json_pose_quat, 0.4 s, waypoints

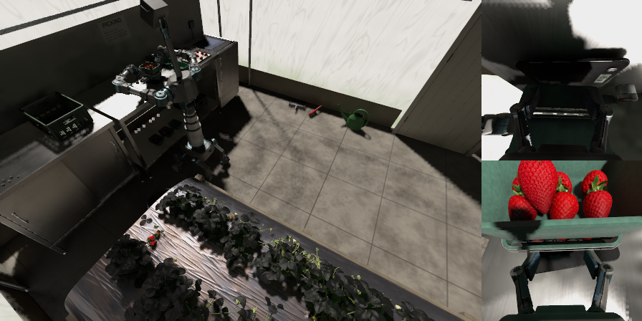R 574 -229 255, -8 71 -70, 99 10 -1, 76. L 559 -92 257, 6 -70 -71, 100 9 -1, 77. Base. Camera -1262 1242 1360, 32 -57 -76, -87 -49 -1
{"right": {"position": [0.574, -0.229, 0.255], "rotation": [0.288, -0.619, -0.685, -0.255], "gripper": 0.076}, "left": {"position": [0.559, -0.092, 0.257], "rotation": [0.279, 0.621, 0.685, -0.259], "gripper": 0.077}, "base": [0.000, 0.000, 0.000]}

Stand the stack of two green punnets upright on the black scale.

{"right": {"position": [0.576, -0.233, 0.237], "rotation": [0.287, -0.622, -0.683, -0.256]}, "left": {"position": [0.559, -0.102, 0.238], "rotation": [0.281, 0.623, 0.681, -0.262], "gripper": 0.076}, "base": [0.000, 0.000, -0.001]}
